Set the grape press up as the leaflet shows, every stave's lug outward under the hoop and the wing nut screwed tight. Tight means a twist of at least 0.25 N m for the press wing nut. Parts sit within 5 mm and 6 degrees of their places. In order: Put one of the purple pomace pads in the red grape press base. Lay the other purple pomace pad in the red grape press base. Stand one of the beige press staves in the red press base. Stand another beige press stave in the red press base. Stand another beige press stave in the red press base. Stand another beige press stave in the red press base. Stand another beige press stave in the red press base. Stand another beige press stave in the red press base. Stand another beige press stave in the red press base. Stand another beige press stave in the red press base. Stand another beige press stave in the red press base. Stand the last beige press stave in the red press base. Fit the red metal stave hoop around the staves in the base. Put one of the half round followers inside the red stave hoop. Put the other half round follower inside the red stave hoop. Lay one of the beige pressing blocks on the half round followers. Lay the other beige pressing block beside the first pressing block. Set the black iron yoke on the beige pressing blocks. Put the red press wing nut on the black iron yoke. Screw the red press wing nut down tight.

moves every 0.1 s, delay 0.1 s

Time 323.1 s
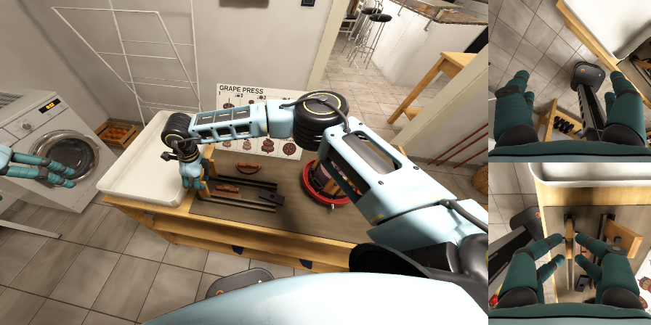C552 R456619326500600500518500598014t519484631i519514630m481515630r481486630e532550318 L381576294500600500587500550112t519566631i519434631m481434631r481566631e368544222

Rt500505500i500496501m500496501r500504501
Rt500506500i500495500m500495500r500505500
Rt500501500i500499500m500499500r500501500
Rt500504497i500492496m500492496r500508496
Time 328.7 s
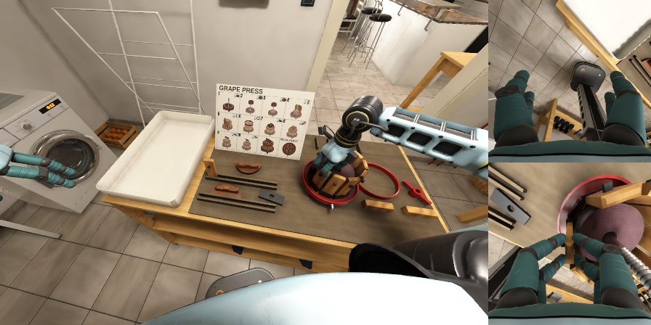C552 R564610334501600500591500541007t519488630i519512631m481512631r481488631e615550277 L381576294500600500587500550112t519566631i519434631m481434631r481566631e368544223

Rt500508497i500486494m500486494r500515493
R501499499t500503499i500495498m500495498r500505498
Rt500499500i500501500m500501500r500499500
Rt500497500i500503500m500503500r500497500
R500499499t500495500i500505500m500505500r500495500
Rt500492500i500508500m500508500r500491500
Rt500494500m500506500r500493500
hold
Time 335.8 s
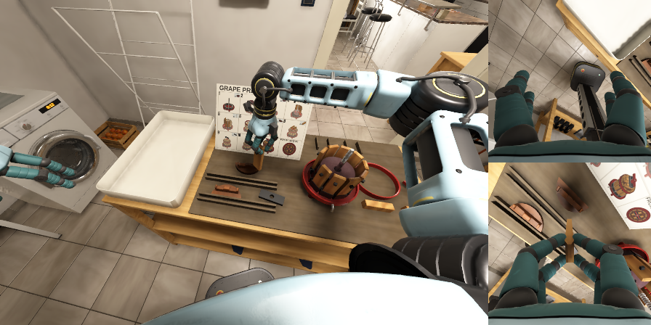C552 R518596348499600501590500544006t519488630i519511630m481512630r481489630e583539312 L381576294500600500587499550112t519566631i519434631m481434631r481566631e368544222

R583483494499538500500
R583483494499538499500
R580484494499537499500
R571491495499534499500
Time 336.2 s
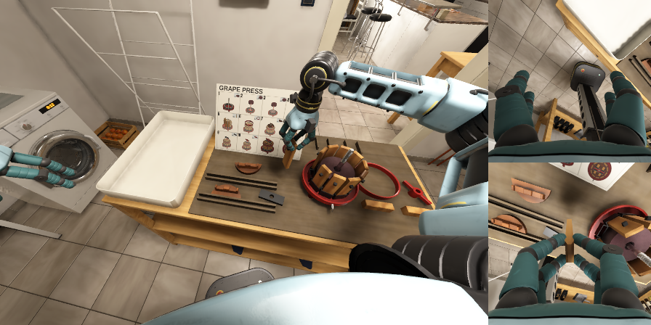C552 R541591347499600501600501508006t519488630i519511630m481512630r481489630e601541298 L381576294500600500587500550112t519566631i519434631m481434631r481566631e368544222

R559499495499528499500
R541507497499519499500
R524511498499511499500
R511510499
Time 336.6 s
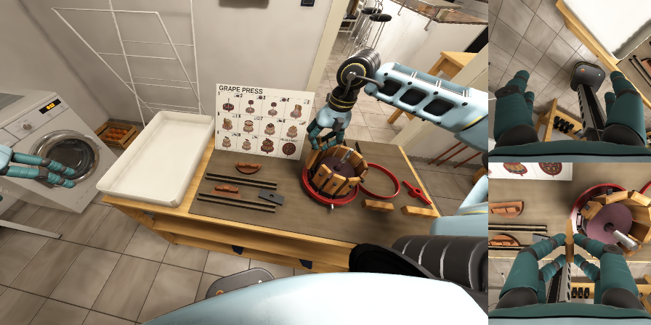C552 R557593346499600500598501482006t519488630i519511630m481512630r481489630e608544289 L381576294500600500587500550112t519566631i519434631m481434631r481566631e367544222

R504506499500502499500
hold
Rt500510496
hold
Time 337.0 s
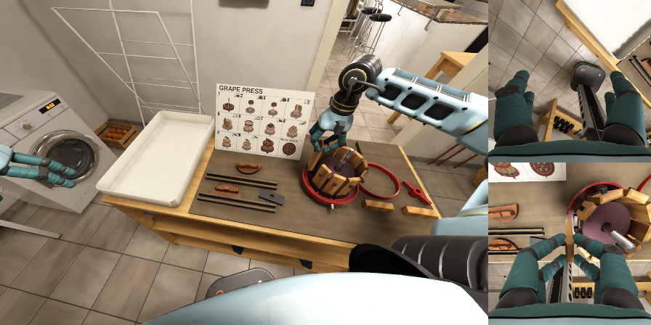C552 R558594346500600500598500481006t519488630i519511630m481512630r481489630e609545288 L381576294500600500587500550112t519566631i519434631m481434631r481566631e368544222

hold
hold
hold
R499500499
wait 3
R508504497500501500500
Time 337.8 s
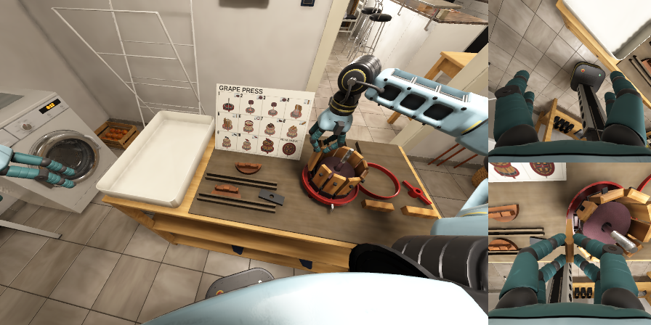C552 R558594346500600500598500481006t519488630i519511630m481512630r481489630e609545289 L381576294500600500587500550112t519566631i519434631m481434631r481566631e368544222

R514510495
R516518494500502500500
R513522495
R507523497
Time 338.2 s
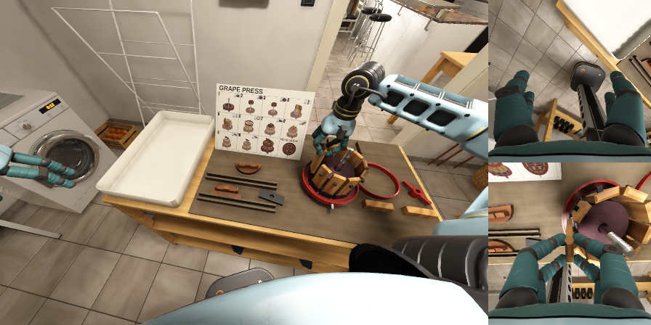C552 R562599345500600500598500480006t519488630i519511630m481512630r481489630e611546285 L381576294500600500587500550112t519566631i519434631m481434631r481566631e368544222

R503521498
R501520499
R501520499
R501519499
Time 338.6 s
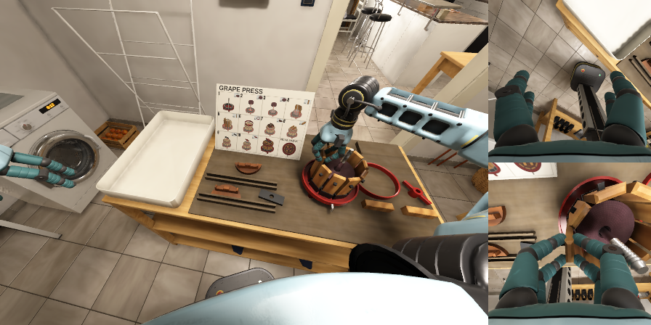C552 R563606344500600500598500479006t519488630i519511630m481512630r481489630e611548285 L381576294500600500587500550112t519566631i519434631m481434631r481566631e368544222

R501516499
R500510498500500500500
hold
hold
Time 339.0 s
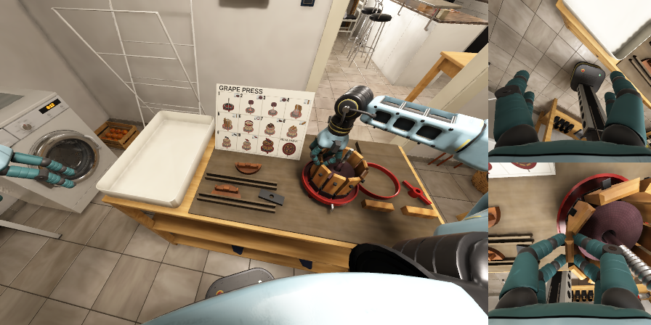C552 R563610344500600499598500479006t519488630i519511630m481512630r481489630e611548285 L381576294500600500587500550112t519566631i519434631m481434631r481566631e368544222

R500500499
hold
hold
R500499499t500508497i500486494m500485494r500515493
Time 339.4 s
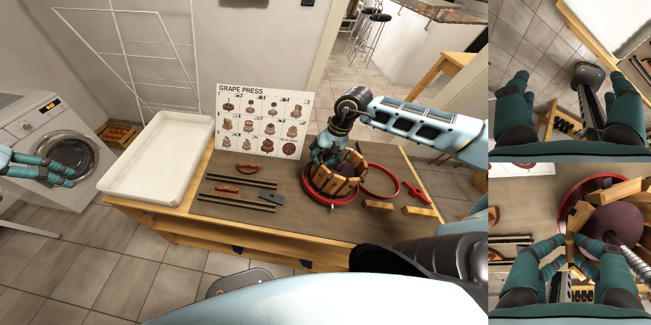C552 R563610344500600500598500479006t519488630i519511630m481512630r481489630e611548285 L381576294500600500587500550112t519566631i519434631m481434631r481566631e368544222

Rt500503499i500494498m500494498r500507498
R500498499t500499500i500501500m500501500r500499500
R500496499t500497500i500503500m500503500r500497500
R500487499t500496500i500505500m500505500r500495500
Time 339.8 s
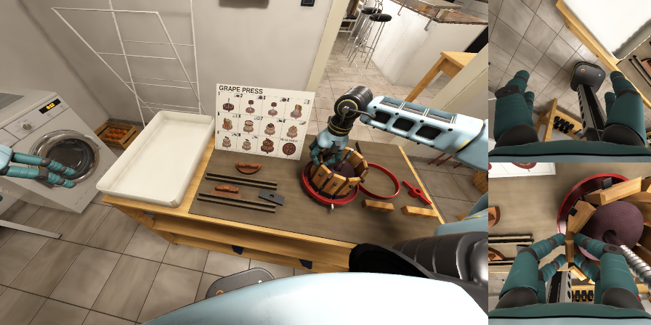C552 R563610344500600500598500479011t519486630i519513630m481514630r481487631e611548285 L381576294500600500587500550112t519566631i519434631m481434631r481566631e368544222

R500476499t500494500i500507500m500506500r500493500
R500460499e499491500
R500448499i500504501e498488501
R500443499t500498501i500502501m500502501
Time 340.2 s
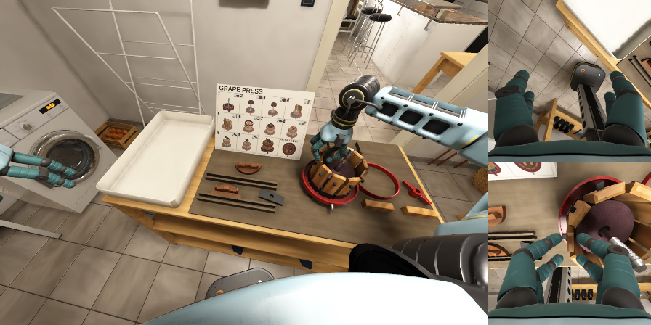C552 R563599344500600500598500479022t519481630i519519630m481519631r481481631e611546285 L381576294500600500587500550112t519566631i519434631m481434631r481566631e368544222

R501446499
R500457499i500501500r500499500
R500470499
R500483499
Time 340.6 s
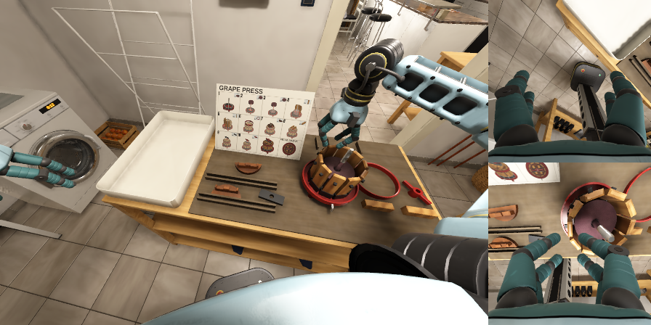C552 R563584344500600500598500479024t519479631i519520631m481520631r481480631e610543286 L381576294500600500587500550112t519566631i519434631m481434631r481566631e368544222

hold
hold
hold
hold
B499497498
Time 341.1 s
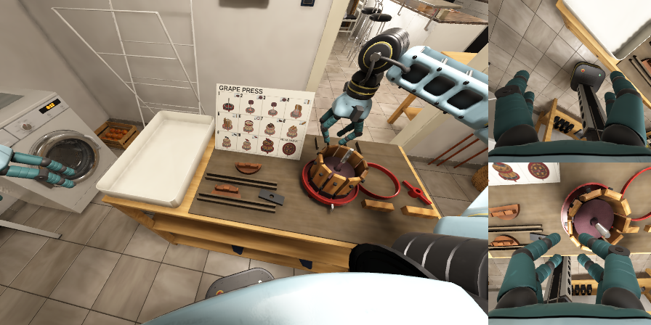C552 R563582344500600500598500479025t519479631i519521631m481520631r481480631e610543286 L381576294500600500587500550112t519566631i519434631m481434631r481566631e368544222

B497489492
B494477483
B490465474
B486455467
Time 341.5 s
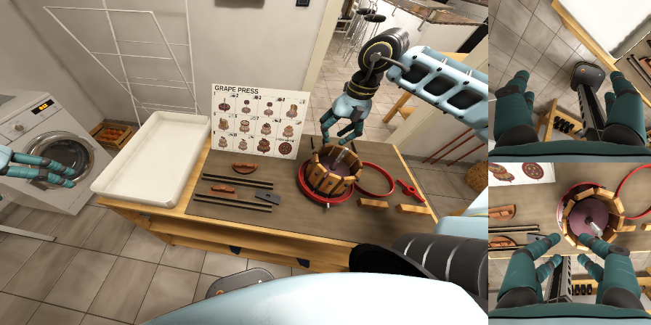C552 R564582344501600500598499479025t519479631i519521631m481520631r481480631e616543285 L382576294501600500587499550112t519566631i519434631m481434631r481566631e373544224

B484447461
B482442457
B481439455
B481439456
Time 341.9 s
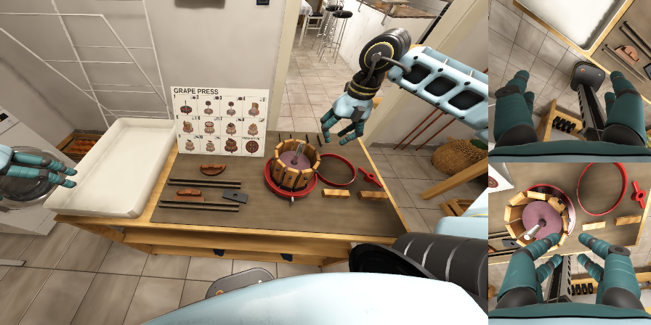C552 R563582344500600499598500479025t519479631i519521631m481520631r481480631e610543286 L381575294500600500587500550112t519566631i519434631m481434631r481566631e367544222

B483442458
B484448461
B487456466
B490466474
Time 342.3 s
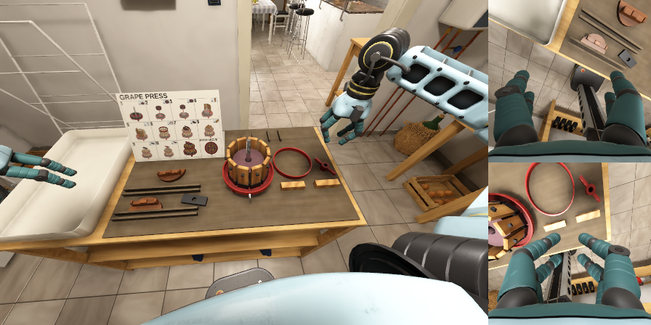C552 R562582344500600499598500479025t519479631i519521631m481520631r481480631e612543285 L381575294500600500587500550112t519566631i519434631m481434631r481566631e368544223

B493477483
B497488492
B500493495
B501487490
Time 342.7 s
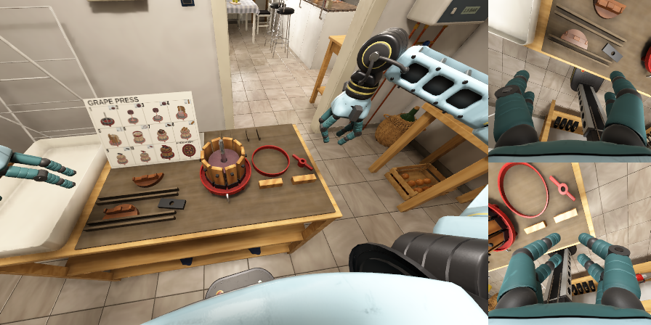C552 R562582345500600500598500479025t519479631i519521631m481520631r481480631e609543287 L380576294500600500587500550112t519566631i519434631m481434631r481566631e367544223

B501474481
B501462473
B501453466
B501445460
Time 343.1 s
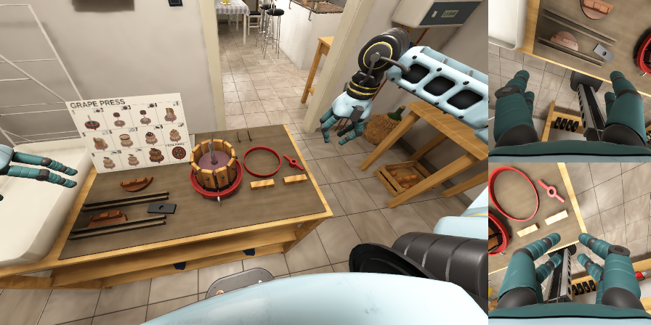C552 R564582345500600500598500479025t519479631i519521631m481520631r481480631e611543286 L382576294500600500587500549112t519566631i519434631m481434631r481566631e369544223

B501440457
B501439456
B501440456
B501443458
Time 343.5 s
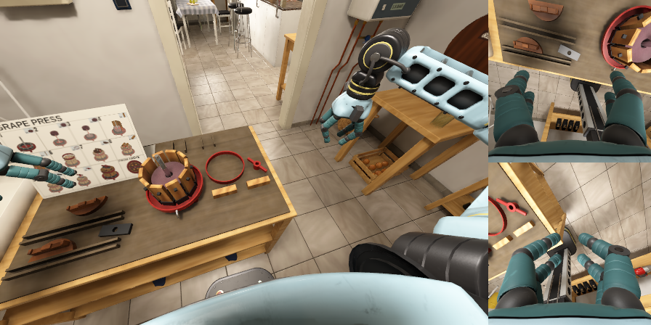C552 R563582344500600499598500479025t519479631i519521631m481520631r481480631e610543286 L381576294500600500587500550112t519566631i519434631m481434631r481566631e368544222

B501448462
B501456468
B501466475
B501477483
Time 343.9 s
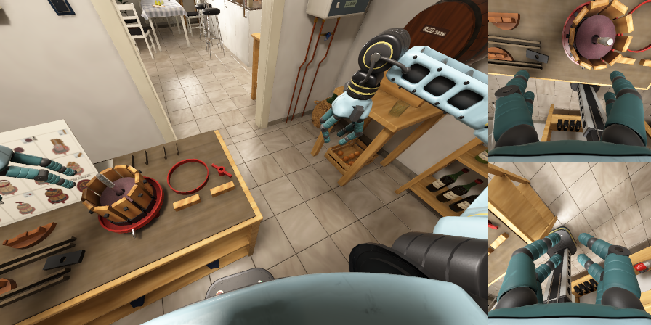C552 R562583344500600499598500479025t519479631i519521631m481520631r481480631e608543286 L381575294500600500587500550112t519566631i519434631m481434631r481566631e366544221

B501489492
hold
hold
hold
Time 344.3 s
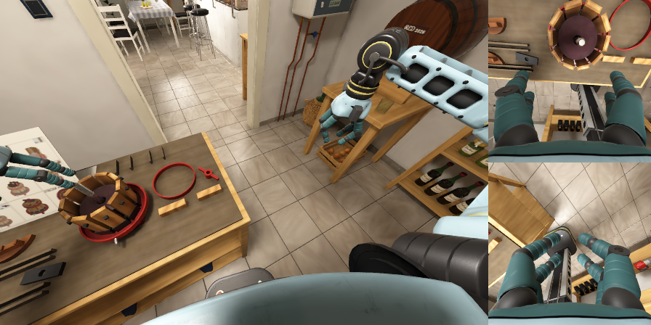C552 R562582344500600500598500479025t519479631i519521631m481520631r481480631e609543286 L381576294500600500587500550112t519566631i519434631m481434631r481566631e367544222

hold
hold
R492505499500504500500t500506500i500495500m500494500r500504500 L504502511500495500500t500490500i500510500m500510500r500490500
R477509498500509501500 L503507522500490499500t500488500i500512500m500512500r500488500
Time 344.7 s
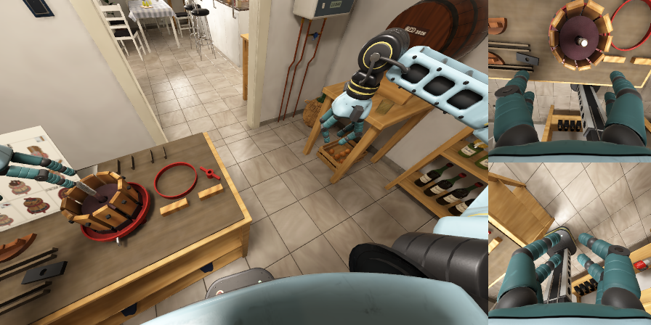C552 R563582344500600500598500479025t519480631i519521631m481520631r481480631e610543287 L381575294500600500587500550112t519566631i519434631m481434631r481566631e367544223

R459516498500515501500r500504500 L504511534500485498500t500489500i500512500m500512500r500488500
R445522498500521501500t500501499i500499500m500498499r500502500 L505513540501482498500t500489500i500511500m500511500r500489500
R434528498500525501500t500505498i500494498m500493497r500506498 L507513543501480499500t500489500i500511500m500511500r500489500
R428531496500528502500t500501500i500498500m500499500r500502500 L507513544501480499500t500489500i500511500m500511500r500489500
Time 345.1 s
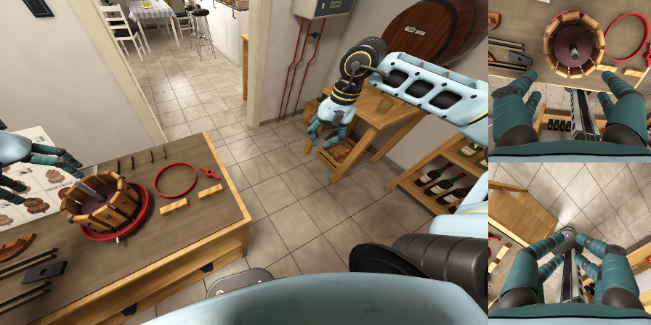C552 R546589344500600500591500459014t519486631i519516631m481514631r481484631e604541294 L383579307502600500575498566083t519549631i519450631m481450631r481550631e369542234

R424532495500530502500t500504499i500494498m500494498r500505498e459495541 L507513544501480499500t500489500i500511500m500511500r500489500
R422532495501531503500t500507497i500490496m500489496r500510496e454495540 L507513544502480499500t500489500i500511500m500511500r500489500
R421532496501531503500t500499501i500501501m500502501r500500501 L507515543502480499500t500489500i500511500m500511500r500489500
R422533496502531503500r500497502 L507518542503480499500t500488500i500511500m500511500r500489500
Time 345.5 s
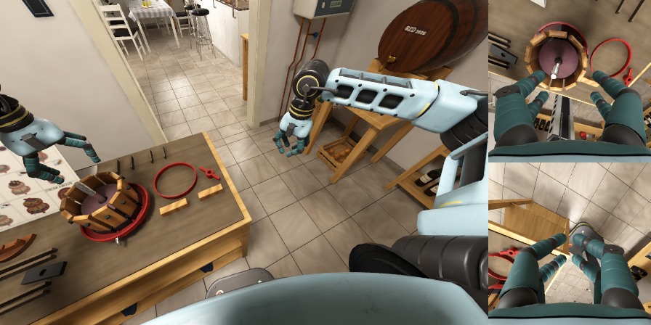C552 R524598343499600500575501434001t519491629i519509628m481507628r481491628e590540308 L385583320503600501561497579060t519537631i519461632m481461632r481539631e372541246

R422533496501530503500 L507521541503481499500t500488500i500512500m500512500r500488500
R422533495502530503500 L507523539502482499500t500487500i500512500m500512500r500488500
R421533495502530503500t500499500 L507525538502482499500t500487500i500513500m500513500r500487500e518504533
R421533496502531502500 L507527537502482499500t500494499i500513499m500513499r500487499
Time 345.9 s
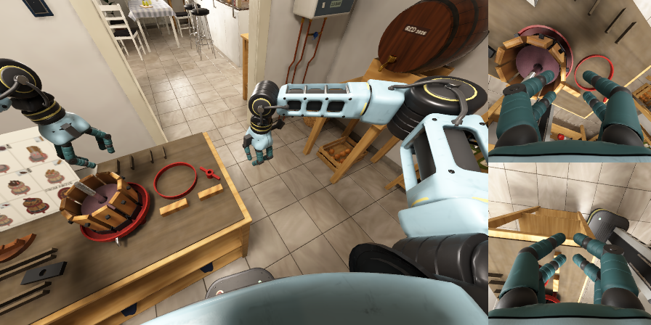C552 R496611342497600502544503410011t519487631i519514631m481513631r481486631e569543318 L387591335505600503540496591029t519520632i519475632m481475632r481525632e377543257

R421533496502531502500 L506530535502484500500t500494499i500506499m500506499r500494499
R421533496502531502500 L505533531502486500500i500506500m500506500r500494500
R422533496503530502500 L504537524502489500500t500496499i500505498m500505498r500495498
R425533496503529502500 L503541516502492500500t500488495i500519492m500519492r500481492
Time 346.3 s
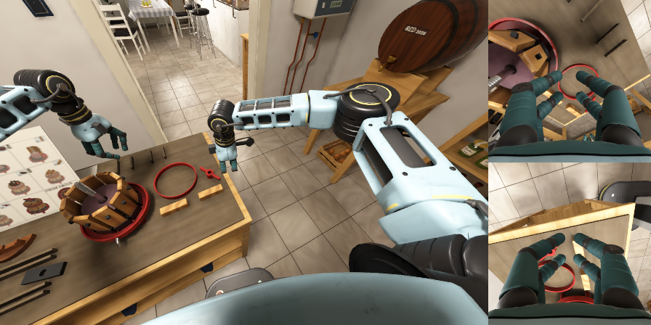C552 R473621342498600503515504401011t519486631i519514631m481514631r481486631e543549320 L389601345505600504526495597016t519515631i519483631m481483631r481517631e384546267

R435534496503525502500 L503545510502494500500t500496499i500507498m500507498r500493498
R449534496503520502500 L502546506t500490496i500517493m500517493r500483493
R468530497503513502500 L502547504501497501500t500502502i500499502m500499502r500501502
R484523498502508501500 L503546503501498501500t500506503i500492504m500493504r500507504
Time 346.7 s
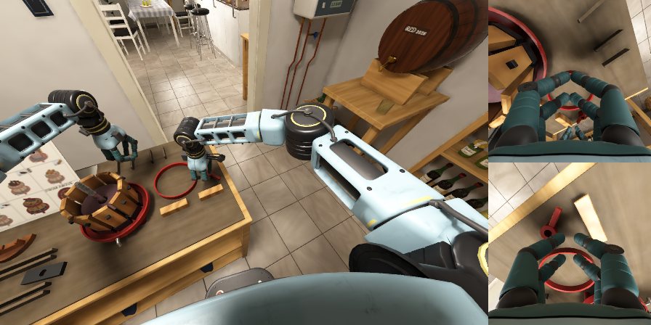C552 R452632341498600506488506401011t519486631i519514631m481514631r481486631e523558314 L390616349505600506519493598000t519508628i519495627m481494627r481506627e387553270

R494514500 L503546503
R499507500 L503545502501499500500m500494502r500506502
L502538501501499500500
L501528500
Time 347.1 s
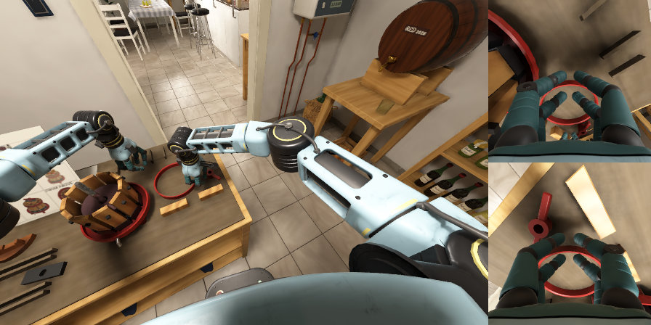C552 R449637341498600507483507402011t519486631i519514631m481514631r481486631e520560312 L390631351505600506518493598011t519514631i519487631m481487631r481513631e390560272

L501516499
hold
L501502499
L501500499
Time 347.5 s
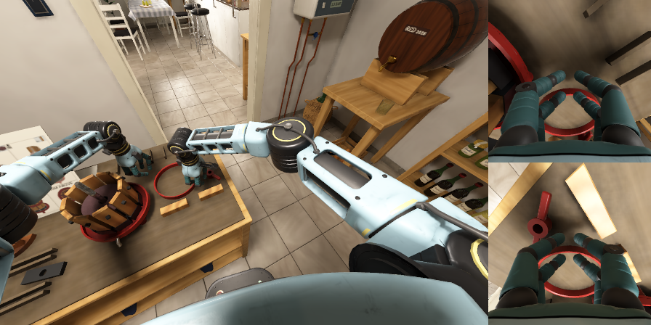C552 R449637341498600507483507402011t519486631i519514631m481514631r481486631e520560312 L390637351505600506517493598012t519514631i519486631m481486631r481514631e392562273

hold
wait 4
R503499499
hold
hold
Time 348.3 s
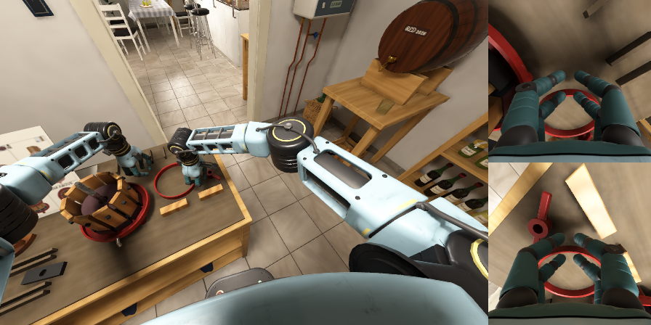C552 R449637341498600507483507402011t519486631i519514631m481514631r481486631e520560312 L390637351505600507517493598012t519514631i519486631m481486631r481514631e392562273

hold
hold
R506507499 L506507499
R509516500 L509516500
R509523500 L509522500
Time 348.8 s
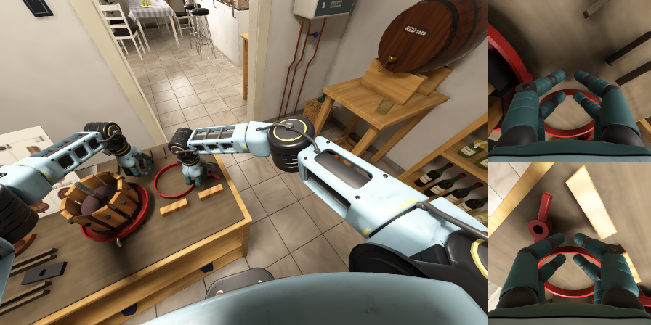C552 R450639341498600507483507402011t519486631i519514631m481514631r481486631e521561313 L391639351505600507517493598012t519514631i519486631m481486631r481514631e393563274

R505523500 L508523499
R499517500 L508517498
R494510500 L509511497
R492505500 L510504497
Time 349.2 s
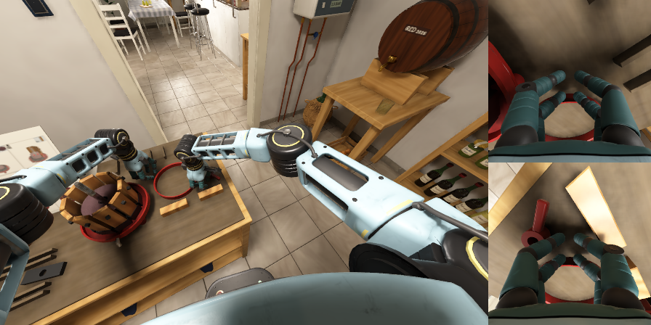C552 R451645341498600507483507402011t519486631i519514631m481514631r481486631e519565310 L393645351505600506517493598012t519514631i519486631m481486631r481514631e395566274

R492499500 L510499497
R495488500 L508487497
R497474500 L507474498
R498456499 L507455499
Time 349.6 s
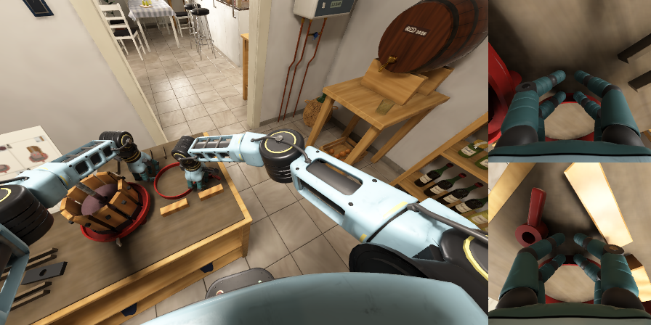C552 R449645342499600507483507402011t519486631i519514631m481514631r481486631e517564309 L395645351504600507517493598012t519514631i519486631m481486631r481514631e393564273

R498441498 L507442498
R498432498 L507433498
R498428498 L507429498499500499500
R498427498 L507427498
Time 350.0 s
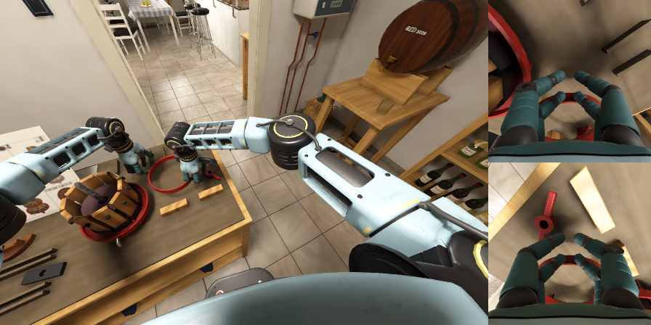C552 R449624342499600508483507402011t519486631i519514631m481514631r481486631e521554313 L394624351504600507517492598012t519514631i519486631m481486631r481514631e388556271

R499427498 L507427498
R498426499m500500499 L506427498e501469500
R498427498 L507428498e504469502
R498430498 L506431498
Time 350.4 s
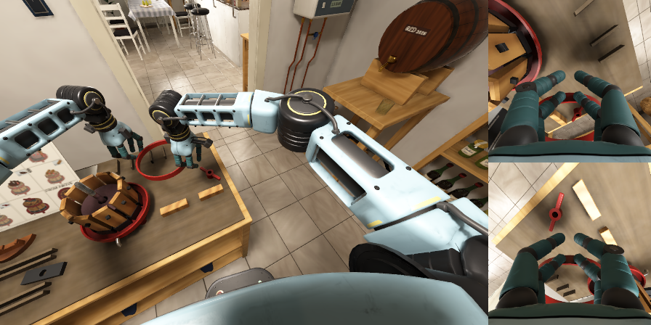C552 R449604342499600508483507402011t519486631i519514631m481514631r481486631e523542314 L395604351504600507516493598012t519514631i519486631m481486631r481514631e387546270

R499436498 L507436498
R499449498 L507449498
R499464498 L507463498
R498479499 L507478498m500499500
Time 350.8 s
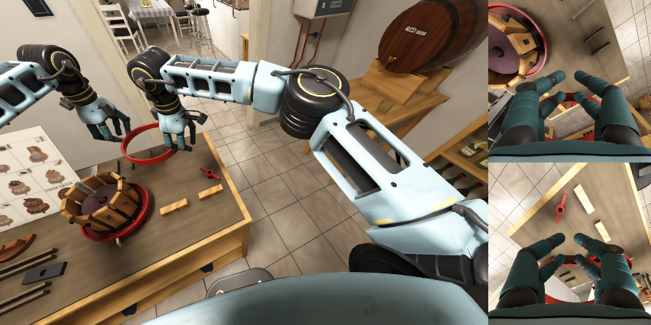C552 R449585342499600507483507402011t519486631i519514631m481514631r481486631e522535313 L395585351504600507516493598012t519514631i519486631m481486631r481514631e389539271

R498489498
hold
hold
Rm500500501
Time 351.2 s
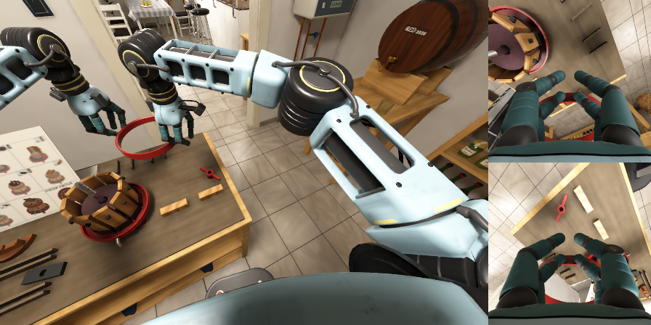C552 R449582342499600507483507402011t519486631i519514631m481514631r481486631e522534312 L395582350504600506516493598012t519514631i519486631m481486631r481514631e389538271

hold
B500503502
B499511509
B498522519
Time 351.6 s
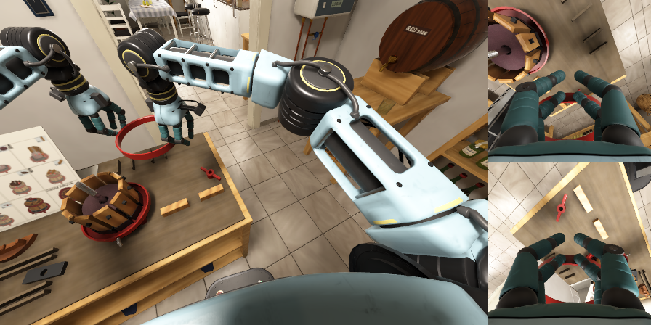C552 R449582342499600507483507402011t519486631i519514631m481514632r481486631e520534311 L394581350503600506516493598012t519514631i519486631m481486631r481514631e387538270

L501499497 B498533529
Rm500500499 Lm500500501 B497543536
B495550542
L503499497 B494555546
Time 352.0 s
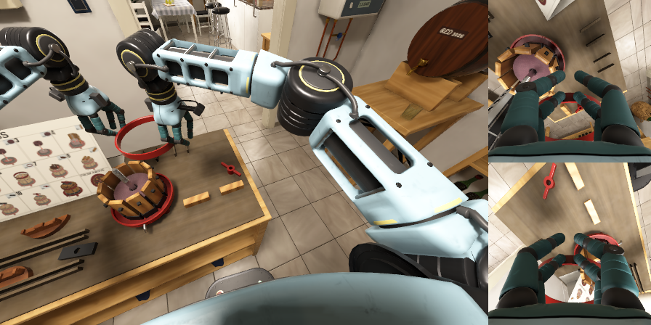C552 R449582341499600507483507402011t519486631i519514631m481514631r481486631e526534312 L394582350504600506516493598012t519514631i519486631m481486632r481514631e393538273

Lm500500499 B495556548
Lm500500499 B495555548
B495551545
Rm500499500 B496546539
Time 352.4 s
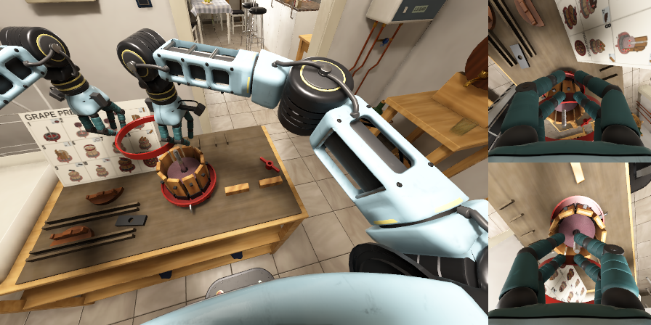C552 R449582342499600507483507402011t519486631i519514631m481514631r481486631e523534312 L395582350504600506516493598012t519514631i519486631m481486631r481514631e390538271

B497537531
B498527523
B499515513
hold
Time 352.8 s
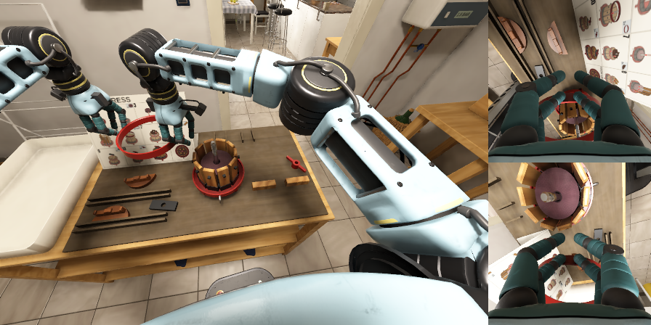C552 R450582342500600507483507402011t519486631i519514631m481514631r481486631e525534313 L396582351504600506516493598012t519514631i519486631m481486631r481514631e392538272

hold
R501498500
hold
hold
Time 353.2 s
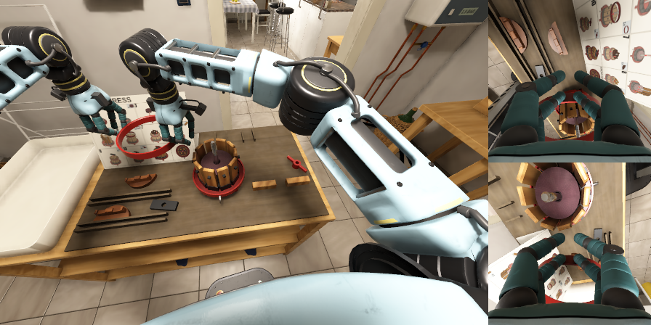C552 R449582342499600507483507402011t519486631i519514631m481514631r481486631e521534312 L394581351504600506516493598012t519514631i519486631m481486631r481514631e388538270

hold
Rr500501500
hold
hold
